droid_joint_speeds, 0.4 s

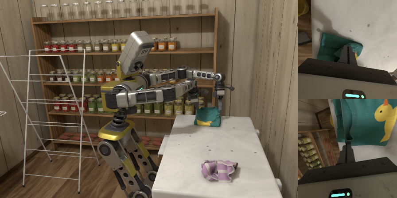R joints 93 -19 -92 60 -88 65 -110, 419 256 942, 11 39 -91, 20 -91 -37, 2. L joints 97 43 -99 65 -71 79 33, 570 268 942, 8 -27 -96, 21 -94 28, 3. Torso joints 369. Base. Camera 724 -1401 1535, -35 89 -30, 93 36 -4

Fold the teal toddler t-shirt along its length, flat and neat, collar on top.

[-0.13, 0.00, -0.05, 0.00, -0.07, -0.18, 0.00, 0.95, -0.09, 0.02, -0.01, -0.03, -0.02, -0.07, -0.07, 1.00, 0.000, 0.000, 0.000, 0.000]
